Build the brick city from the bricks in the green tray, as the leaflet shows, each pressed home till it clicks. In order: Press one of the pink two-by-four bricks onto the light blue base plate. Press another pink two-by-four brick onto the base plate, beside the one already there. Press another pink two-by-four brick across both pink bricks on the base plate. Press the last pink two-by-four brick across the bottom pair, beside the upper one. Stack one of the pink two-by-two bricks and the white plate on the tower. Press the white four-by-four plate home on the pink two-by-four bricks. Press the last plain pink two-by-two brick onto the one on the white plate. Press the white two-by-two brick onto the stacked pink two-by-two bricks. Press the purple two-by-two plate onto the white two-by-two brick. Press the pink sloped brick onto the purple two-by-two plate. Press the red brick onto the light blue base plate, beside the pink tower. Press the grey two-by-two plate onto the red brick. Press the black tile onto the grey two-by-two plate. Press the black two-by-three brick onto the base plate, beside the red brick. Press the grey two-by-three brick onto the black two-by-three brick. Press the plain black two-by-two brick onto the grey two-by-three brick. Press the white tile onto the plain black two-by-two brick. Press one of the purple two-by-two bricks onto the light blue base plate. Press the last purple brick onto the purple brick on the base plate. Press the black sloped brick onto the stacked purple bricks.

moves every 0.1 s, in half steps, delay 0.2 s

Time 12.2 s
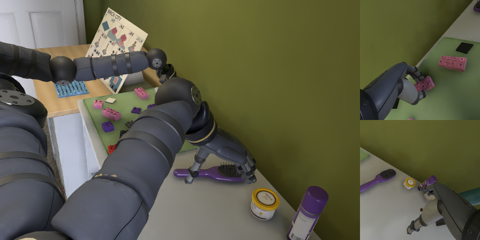C534 R529613365500600500596500526096t515488623i521606624m504606625r487607622l472604602e476569283 L518656496500600500401500487025t515474624i524434625m506433625r490460560l479461555e416618482

L486460503
L460448513500496500500r499499498l500499498
L432448523498494501500
L413458530498494501500
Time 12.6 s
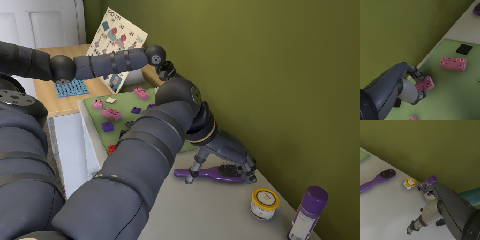C534 R529613365500600500596500526096t515488623i521606624m504606625r487607622l472604602e476569283 L515650496500600500401500487025t515474624i524434625m506433625r490459558l479460553e412618486

L404466533500494500500r500498499e422518550
L400476537501492502500
L401482538499492503500
L402486540498494501500
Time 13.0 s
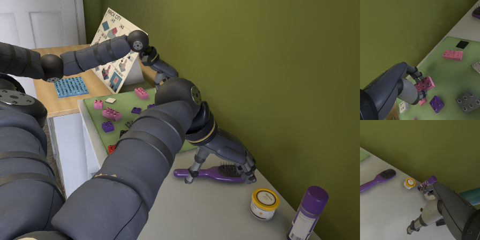C534 R529613365500600500596500526096t515488623i521606624m504606625r487607622l472604602e476569283 L499642502500600500402500482025t515474624i524434625m506433625r490458556l478459551e401622494

L401490543498494501500
L400492547499492503500
L401494549499492503500
L403498550500492500500
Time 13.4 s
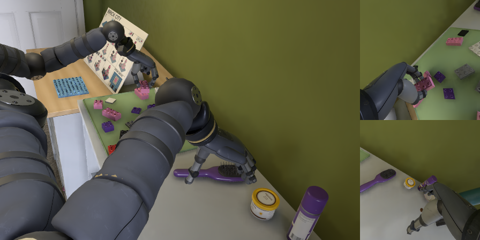C534 R529613365500600500596500526096t515488623i521606624m504606625r487607622l472604602e476569283 L478639511500600500403500477025t515474624i524434625m506433625r490457556l478459551e383625501

L405502550500494500500
L407506553499494503500
L407508555499492503500
L408510557500492500500
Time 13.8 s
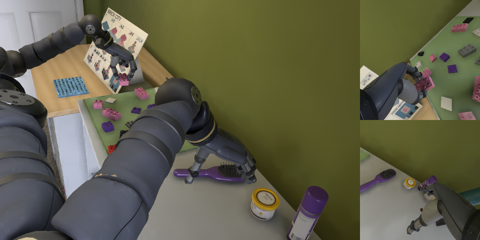C534 R529613365500600500596500526096t515488623i521606624m504606625r487607622l472604602e476569283 L455639523500600500404500471025t515474624i524434625m506433625r490457556l478459551e359625505

L411514558500492500500
L413518560500492500500
L413520560500492500500
L414524561501492502500
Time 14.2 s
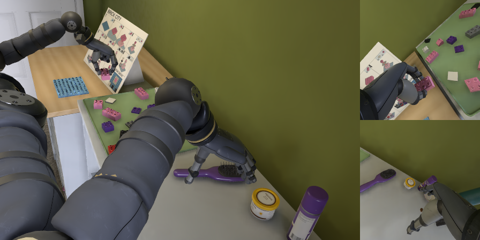C534 R529613365500600500596500526096t515488623i521606624m504606625r487607622l472604602e476569283 L435641536500600500406500465025t515474624i524434625m506433625r490457556l478459551e341623504

L417528564501494502500
L421532563500494500500
L425538562500492500500
L435546556
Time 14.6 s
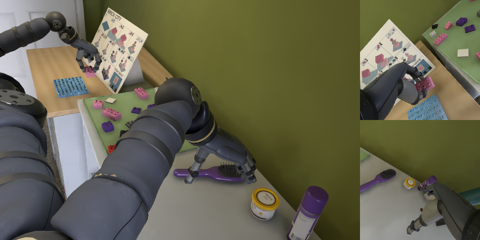C534 R529613365500600500596500526096t515488623i521606624m504606625r487607622l472604602e476569283 L419646547499600500408500461025t515474624i524434625m506433625r490457556l478459551e330620503

L447550547501496502500
L468550529501496502500
L485542512
L494526502
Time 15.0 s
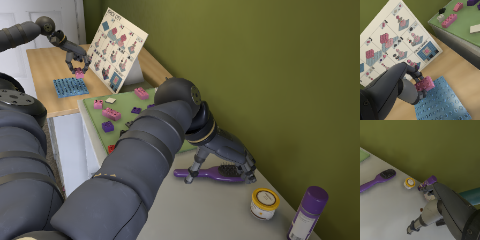C534 R529613365500600500596500526096t515488623i521606624m504606625r487607622l472604602e476569283 L405655559499600500410499457025t515474624i524434625m506433625r490457556l478459551e323618500

hold
hold
L502500499
L500502500
